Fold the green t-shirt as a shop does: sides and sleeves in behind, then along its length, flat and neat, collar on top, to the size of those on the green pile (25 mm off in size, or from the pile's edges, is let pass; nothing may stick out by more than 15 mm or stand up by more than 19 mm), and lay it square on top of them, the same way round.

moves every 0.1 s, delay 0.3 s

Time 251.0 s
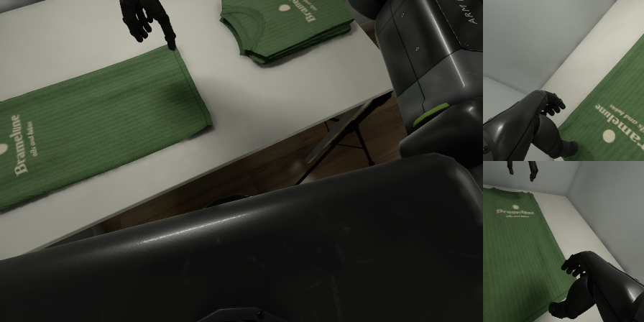C572 R456590347505597478409514538067t515506625i521587626m504587625r487588622l473589609e553547334 L345589305495600498521499402067t515494624i521413625m504413625r487412622l473410609e382492228 E486569

R503494484495486501500 L517492495500505499500
R503494484495486500500 L517492495500505499500
R503494484495486500500 L517493495500505499500
R503495483495486501500 L517493494500505499500
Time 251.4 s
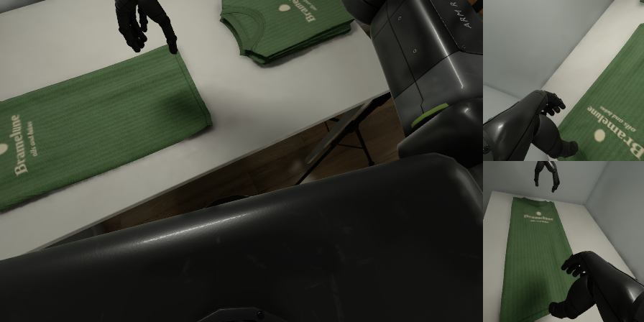C572 R457588341509596473403515518067t515506625i521587626m504587625r487588622l473589609e551549334 L352586303496600499514499401067t515494624i521413625m504413625r487412622l473410609e383490224 E486569

R503494483496486501500 L517493494500505499500
R503494483496486501500 L516493495500505499500e502500488
R503494484495486500500e489498500 L517493495500505499500
R503495484495486500500 L517493494500505499500
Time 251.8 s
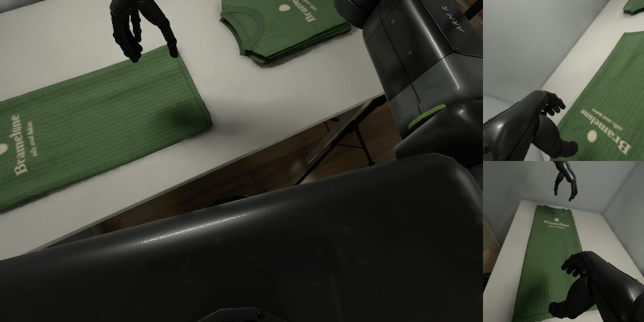C572 R458586334515594469401514497067t515506625i521587626m504587625r487588622l473589609e549551334 L358584301497600499507500400067t515494624i521413625m504413625r487412622l473410609e385488220 E486569

R502493484495485501500 L517493494500505499500
R502495484495486501500 L516493495500505499500
R502495486496488501500 L515493496500504499500
R502495487497490500500 L513494496500503499500
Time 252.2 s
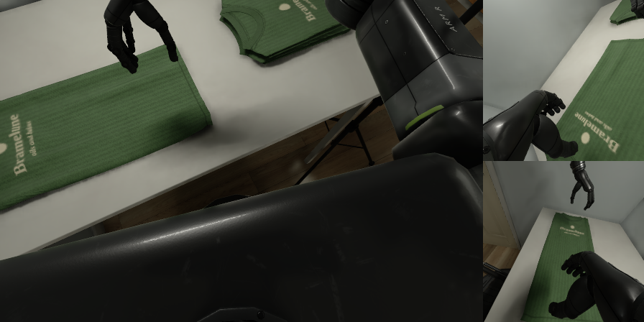C572 R459583328521592466404513476067t515506625i521587626m504587625r487588622l473589609e545550333 L364581299498600500500500400067t515494624i521413625m504413625r487412622l473410609e386487216 E486569

R503497491497492500500 L510496496500503499500
R502498493498494500500 L507497497
R502498496
L502498500
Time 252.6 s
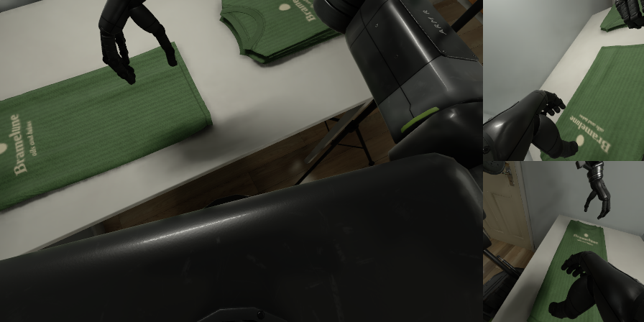C572 R459582322526590465409511460067t515506625i521587626m504587625r487588622l473589609e541551333 L370579297500600500494500400067t515494624i521413625m504413625r487412622l473410609e387486214 E486569

L502498500
hold
hold
L500498499
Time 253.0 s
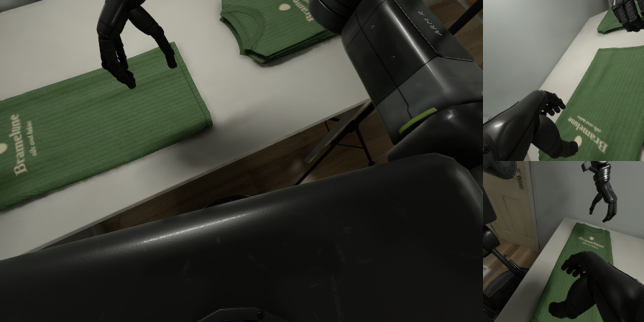C572 R460581321527590465411510456067t515506625i521587626m504587625r487588622l473589609e541552333 L371579297500600500493500400067t515494624i521413625m504413625r487412622l473410609e388486213 E486569

L498498499501501500500
L496498498502501500500
L492498497503502499500
L488498496504502499500e487520482
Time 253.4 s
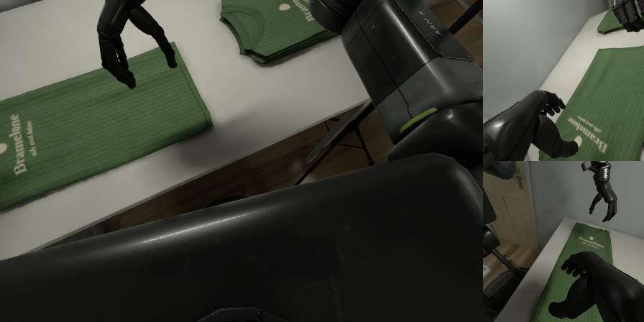C572 R460581321527590465410510457067t515506625i521587626m504587625r487588622l473589609e541551333 L371579297500600500493500400067t515494624i521413625m504413625r487412622l473410609e388486213 E486569

L485499495505503498500e484527478
L484502495505504498500e483532478
L484505496505506498500e481538480
L484509497505507498500e480544482
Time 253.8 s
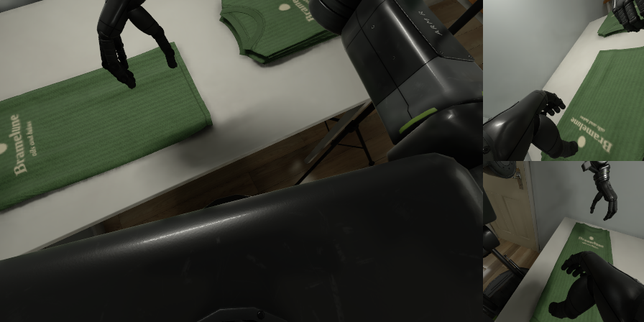C572 R460582321527590465410510457067t515506625i521587626m504587625r487588622l473589609e541552333 L366579296502600505490506401067t515494624i521413625m504413625r487412622l473410609e383494206 E486569

L486513500505508498500e480549487
L489519504505510498500e480555493
L494523510505512498500e481558501
L499525516504514498500e483559510
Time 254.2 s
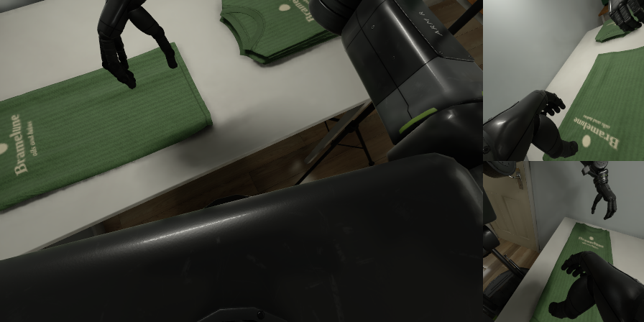C572 R460582321527590465410510457067t515506625i521587626m504587625r487588622l473589609e541552333 L359583295506599512481513403067t515494624i521413625m504413625r487412622l473410609e375511199 E486569

L505526522503516499500e485557520
R501499500 L511525528502517500500
L516523534501518502500
L520519538501519503500e494542545
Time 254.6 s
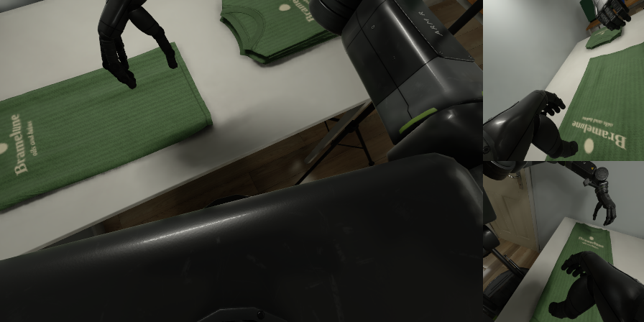C572 R460582321527590465410510457067t515506625i521587626m504587625r487588622l473589609e541552333 L358593301512598516463520409067t515494624i521413625m504413625r487412622l473410609e368534203 E486569

L523513541501520504500e498532549
L525506542500520506500e501522553
L527502540499520507500e504516554
L525496538499518508500e506508552
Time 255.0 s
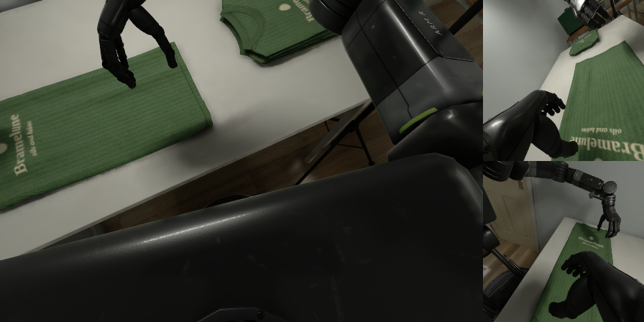C572 R460582321527590465410510457067t515506625i521587626m504587625r487588622l473589609e541552333 L365601316513598515440519423067t515494624i521412625m504413625r487412622l473410609e366551220 E486569

L523492534500517509500e508503547
L521490530500515509500e509499541
L519488525499513508500
L515488520499510507500
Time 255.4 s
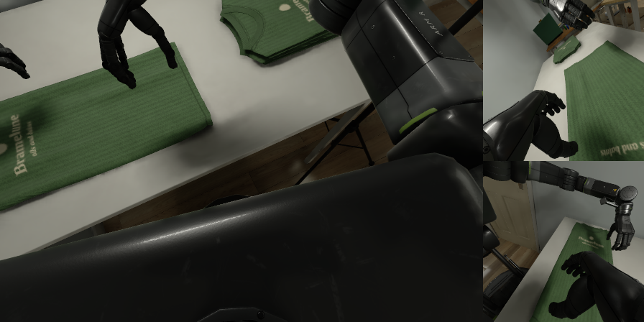C572 R460582321527590465410510457067t515506625i521587626m504587625r487588622l473589609e541552332 L375601332506599510420511441067t515494624i521412625m504413625r487412622l473410609e368555240 E486569

L512489515500507506500
L508493509500505504500
L505496504
hold
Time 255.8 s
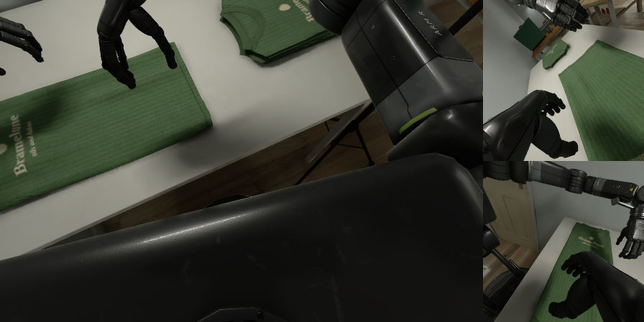C572 R460582321527590465410510457067t515506625i521587626m504587625r487588622l473589609e541552332 L380597340497600509411502454067t515494624i521412625m504413625r487412622l473410609e371554252 E486569

hold
E501500
E514494
E541482
E575467
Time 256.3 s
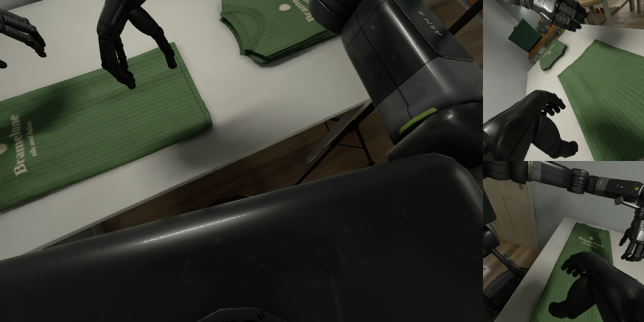C572 R460582321527590465410510457067t515506625i521587626m504587625r487588622l473589609e541552332 L381597342496600509410500456067t515494624i521412625m504413625r487412622l473410609e372553255 E486569

E605454
E622447
L501498499 E623446
E608453
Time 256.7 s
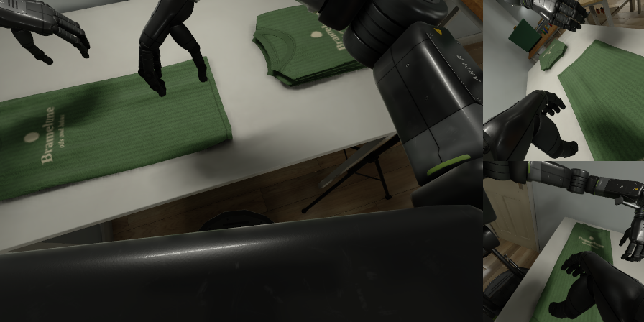C567 R477583325520590460404510475067t515506625i521587626m504587625r487588622l473589609e559553321 L404598361498600509403500474067t515494624i521412625m504413625r487412622l473410609e378555278 E497564

E576467
hold
hold
hold
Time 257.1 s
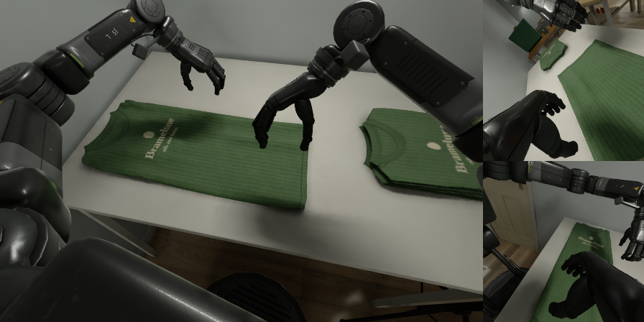C554 R527587320496590456405510528067t515506625i521587626m504587625r487588622l473589609e595557273 L483602388503600509404500528067t515494624i521412625m504413625r487412622l473410609e418559330 E528550

hold
hold
hold
hold
R502499501500502500500t500504500i500496500m500495500r500496500l499497500 L497499500500498500500t500494500i500506500m500505500r500505500l500505500
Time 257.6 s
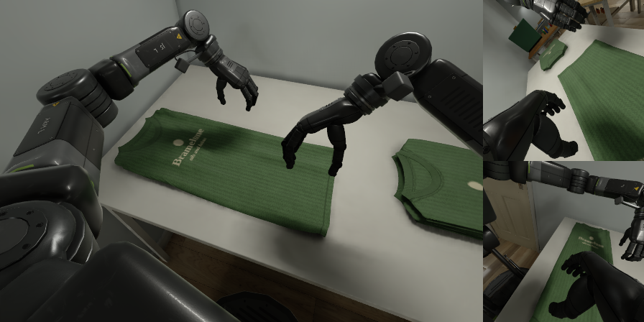C552 R533588318494590456407510534067t515506625i521587626m504587625r487588622l473589609e598557267 L493602388504600509406500534067t515494624i521412625m504413625r487412622l473410609e424559334 E531549

R505499505501504499500l499497500 L493499501500496500500
R508499509502507499500t500504500i500496500m500495500r500496500l499498500 L488499503500493500500i500506500m500505500l500504500
R509500512503509498500t500504500i500495500m500495500r500495500l500502499 L484498505501491500500t500495500i500504500m500505500r500505500l500504500
R511501515503512497500t500504500 L479498507501488500500t500495500i500503500m500501500
R513502518503514496500t500504500m500498500 L476499508500486500500t500499500m500501500r500502500l500502500
R514502519504515497500i500498500m500499500l499508498 L474500508500485501500t500496500i500503500m500501500r500501500l500501500
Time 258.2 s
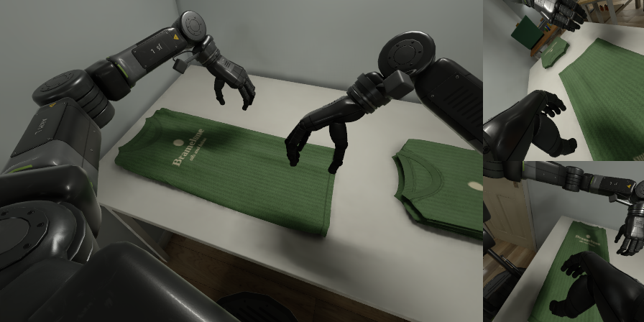C552 R535588321492590458409511541058t515509625i521583626m504582625r487584622l473582611e599557267 L490603390503600509404500527056t515489624i521419625m504418625r487417622l473415609e420559333 E531549

R514504519504515497500t500511499i500494499m500497499 L475501508500485501500t501487499i500507500m500505500
R514505518504515496500t500501500i500499500m500499500l499502499e505495496 L475500508500484500500t500498500i500501500m500501500
R514506517504515496500i500501500m500501500l500495500e504494498 L476501508500484500500t500503500i500498500
R513506516504515496500l499496500 L476501509500485500500
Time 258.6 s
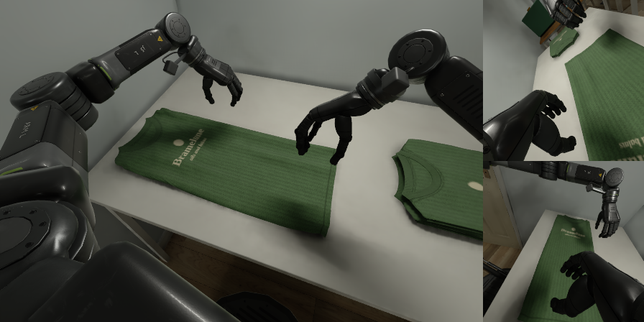C552 R540589329488593464419512558051t515514625i521579626m504579625r487580622l473586610e601556265 L480603393500600510400500508049t515485624i521422625m504420625r487420622l473418609e413558329 E531549

R513507516504515496500m500501500 L477502509500485500500
R512508516504515496500l500498499 L477502509501485500500i500499500
R512509516504516496500 L477502508501485500500
R512509515504515496500 L477502508500485501500
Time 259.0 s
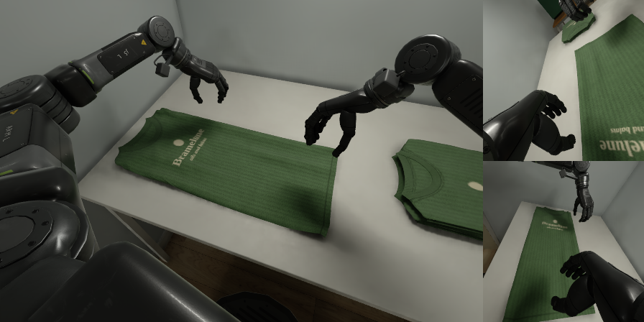C552 R545592336487595471434513574049t515515625i521579625m504579625r487580622l472584610e602554264 L470604397499600509401500486048t515484624i521422625m504421625r487420622l473418609e407557326 E531549

R512510514504515497500 L478503508500484501500
R511511514504515497500 L479503508500484500500
R511512513504516496500 L479503508501485500500
R511512513504515496500 L479503508501485500500
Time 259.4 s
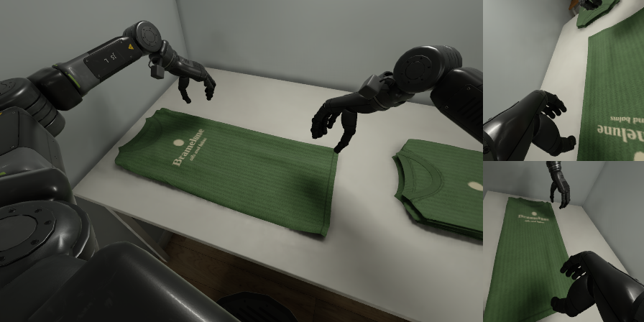C552 R550596344487597479452512587050t515515625i521579625m504579625r487580622l473582609e603554263 L460605401496600509406499465049t515485624i521421625m504420625r487420622l473418609e403556322 E531549

R510512513504515496500e498497502 L479504508500485500500
R510513512504515496500 L479505508500485500500
R510512512504516496500 L480505508500485501500
R510514511503515496500 L480505508500484501500
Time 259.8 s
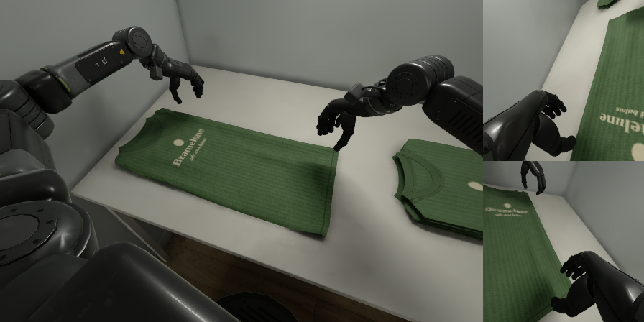C552 R554601350487598487473509596050t515515625i521579625m504579625r487580622l473582609e603555263 L452607405494600508416500446049t515485624i521421625m504420625r487420622l473418609e400555320 E531549

R509514511503515496500 L480505508500484500500
R509514511504515496500 L480506508501485500500
R509514511504515497500 L481506508501485501500
R509515510503514497500 L481507508501485501500
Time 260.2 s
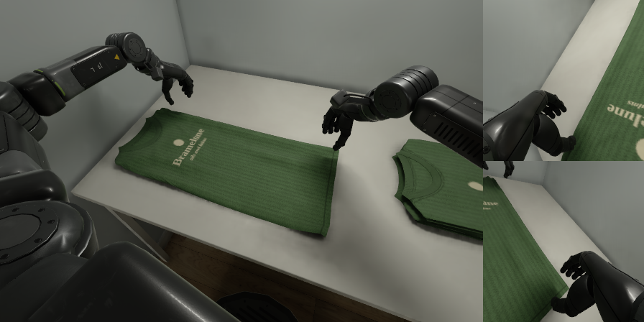C552 R558607356491599493494506600050t515515625i521579625m504579625r487580622l473582609e602555265 L443610409492600506430499429049t515485624i521421625m504420625r487420622l473418609e399555319 E531549

R508515509502513497500 L483508508500486500500
R506511506501509497500 L487507505500491500500
R503507503501505498500 L493505502500495500500
R503504501501503499500 L496504501500497500500
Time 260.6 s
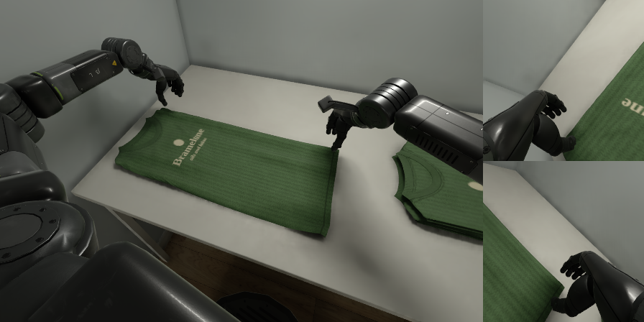C552 R562614361495600499515502599050t515515625i521579625m504579625r487580622l473582609e598557267 L435614413491599505447499415049t515485624i521421625m504420625r487420622l473418609e398556318 E531549

R502504500500502500500 L497503501500497500500
R502504501500502500500 L497503501
R502504501500502499500 L498503501501498501500
R502504501500502499500 L502502502e504510502
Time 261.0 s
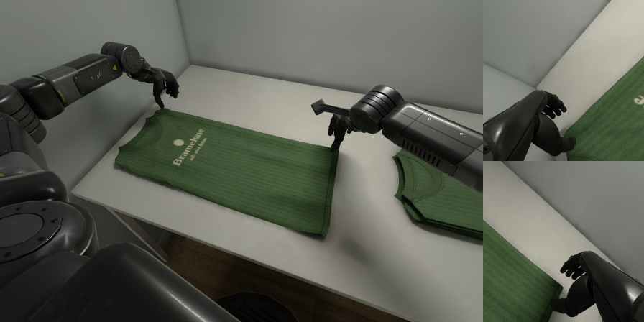C552 R564617363497600500522500597050t515515625i521579625m504579625r487580622l473582609e597559268 L432616414491600504453499412049t515485624i521421625m504420625r487420622l473418609e399556319 E531549

R502504501499502499500 L501502502501498500500e504521499
R502505501499503500500 L495506501500497500500e505530497
R503510502500504499500 L489511501500494500500e507536496
R503513503500505499500 L488514503500493500500e511536498
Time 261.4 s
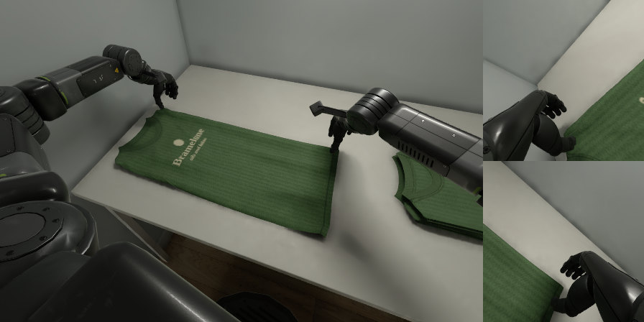C552 R564619364498600500525500597050t515515625i521579625m504579625r487580622l473582609e595560269 L432618416490599504456499410049t515485624i521421625m504420625r487420622l473418609e400560319 E531549

R504512503500505499500 L490513503500493500500e511528498
R503508503500504499500 L493509503500495500500e510518501
R502504501 L497504501e506509501
R501501499500501500500
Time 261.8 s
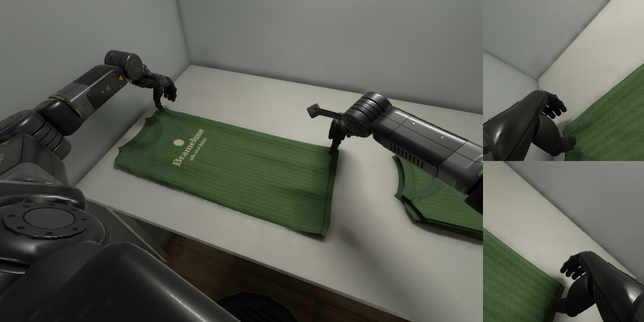C552 R565623365499600499530501595050t515515625i521579625m504579625r487580622l473582609e593561270 L428622417490599503462499408049t515485624i521421625m504420625r487420622l473418609e402571318 E531549

hold
hold
hold
hold
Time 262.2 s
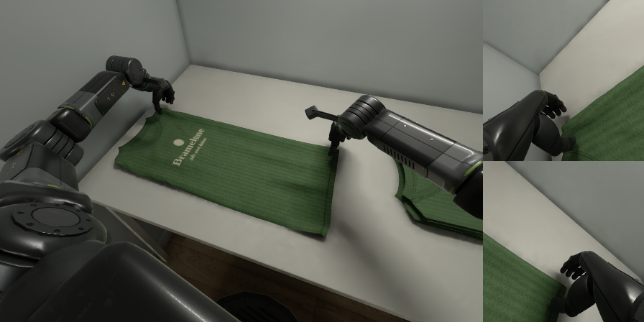C552 R566626366499600499534501594050t515515625i521579625m504579625r487580622l473582609e591563271 L426625417490599503466499406049t515485624i521421625m504420625r487420622l473418609e404575318 E531549

L501498499
hold
hold
L500498499
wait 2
R501501499 L501500498
R501503499 L501502498
R501505498 L500504498
R501505498 L500506498501499500500
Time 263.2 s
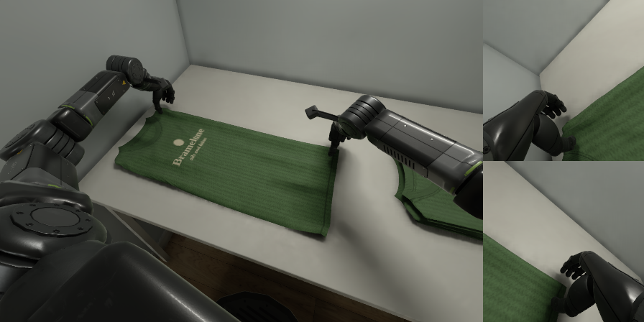C552 R566626366499600499533501594050t515515625i521579625m504579625r487580622l473582609e591563271 L426625418490599503466499406049t515485624i521421625m504420625r487420622l473418609e405575318 E531549

R501505499501501499500e496499502 L500505498
R501503499e496499503 L500503499
R500500499 L500501499
hold
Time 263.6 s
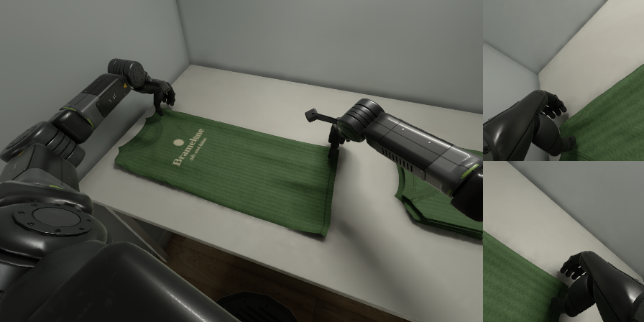C552 R566629366500600499534501594050t515515625i521579625m504579625r487580622l473582609e590564271 L426628418490599503466500406049t515485624i521421625m504420625r487420622l473418609e405576318 E531549

hold
hold
hold
R500501499 L500499498
R500502499 L500501499
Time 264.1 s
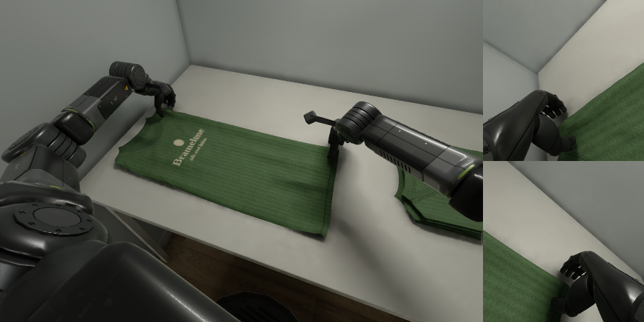C552 R566629366500600500534500594050t515515625i521579625m504579625r487580622l473582609e590564271 L426629418490599503466500406049t515485624i521421625m504420625r487420622l473418609e405577318 E531549

R500503498 L500502499
R500503498 L500503499
R500503498 L500503498
R500503499 L500503498
R500503499 L500502499
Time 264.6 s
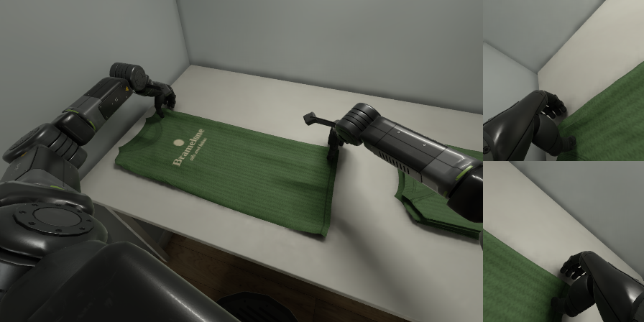C552 R566631366500600500534500594050t515515625i521579625m504579625r487580622l473582609e590565271 L426630418490599503466500406049t515485624i521421625m504420625r487420622l473418609e405577318 E531549

R500503499 L500502499t500501500
R501504498 L500503499
L500503499
R501503499 L500504499
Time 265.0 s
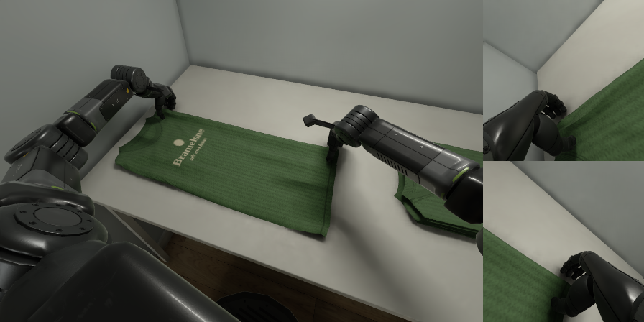C552 R566632366500600500534500594050t515515624i521579625m504579625r487580622l473582609e589565272 L426632418490599503466500406049t515485624i521421625m504420625r487420622l473418609e406578318 E531549

R500503499t499499500
hold
hold
hold
